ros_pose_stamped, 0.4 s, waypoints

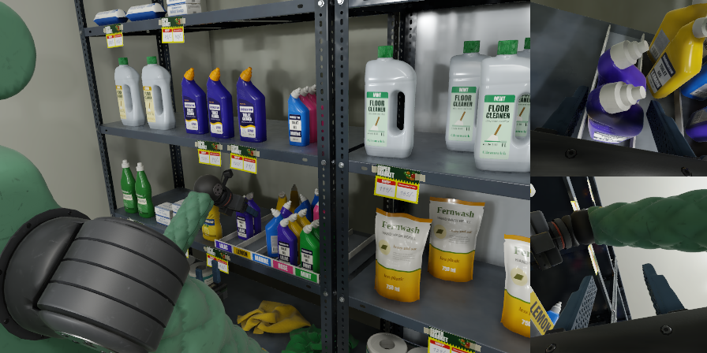R 756 102 -1, 0 0 100, -97 26 0, 55. L 996 83 97, 75 -20 -63, -26 -97 0, 69. Base. Camera -236 -583 642, 86 41 -29, 41 -91 -6
right_pose: {position: {x: 0.7562, y: 0.1022, z: -0.0013}, orientation: {x: 0.001, y: -0.002, z: 0.608, w: 0.794}}
right_gripper: {position: 0.0552}
left_pose: {position: {x: 0.9958, y: 0.0825, z: 0.0966}, orientation: {x: 0.895, y: -0.117, z: 0.428, w: 0.056}}
left_gripper: {position: 0.0694}
base: {forward: 0.0000, left: 0.0000, turn_left: 0.000}

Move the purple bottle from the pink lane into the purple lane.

right_pose: {position: {x: 0.7562, y: 0.1021, z: -0.0013}, orientation: {x: 0.001, y: -0.002, z: 0.608, w: 0.794}}
left_pose: {position: {x: 0.9650, y: 0.0896, z: 0.1028}, orientation: {x: 0.898, y: -0.111, z: 0.424, w: 0.049}}
base: {forward: -0.0001, left: 0.0000, turn_left: 0.000}
